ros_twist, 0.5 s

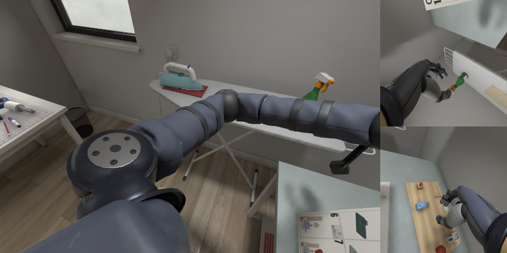R 567 -380 954, 1 7 -100, 99 -10 0, 34, tips 15 22 124, 23 71 125, 7 71 125, -10 40 66, -22 39 60. L 640 112 1128, 58 72 -37, -58 69 43, 38, tips 15 -20 125, 24 -73 125, 6 -73 125, -10 -40 66, -22 -39 59. Base. Head 57 45. Camera 95 69 1448, 38 60 -70, 84 -54 0

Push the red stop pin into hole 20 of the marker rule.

right_twist: {linear: {x: -0.003, y: -0.001, z: 0.000}, angular: {x: 0.00, y: 0.00, z: 0.00}}
right_gripper: {position: 0.034}
right_thumb: {thumb_x: 0.000, thumb_y: 0.000, thumb_z: 0.000}
right_index: {index_x: 0.000, index_y: 0.000, index_z: 0.000}
right_middle: {middle_x: 0.000, middle_y: 0.000, middle_z: 0.000}
right_ring: {ring_x: 0.000, ring_y: 0.000, ring_z: 0.000}
right_little: {little_x: 0.000, little_y: 0.000, little_z: 0.000}
left_twist: {linear: {x: 0.001, y: -0.001, z: 0.000}, angular: {x: 0.00, y: 0.00, z: 0.00}}
left_gripper: {position: 0.039}
left_thumb: {thumb_x: 0.000, thumb_y: 0.000, thumb_z: 0.000}
left_index: {index_x: 0.000, index_y: 0.000, index_z: 0.000}
left_middle: {middle_x: 0.000, middle_y: 0.000, middle_z: 0.000}
left_ring: {ring_x: 0.000, ring_y: 0.000, ring_z: 0.000}
left_little: {little_x: 0.000, little_y: 0.000, little_z: 0.000}
cmd_vel: {linear: {x: 0.000, y: 0.000}, angular: {z: 0.187}}
head: {pan: 0.00, tilt: 0.00}
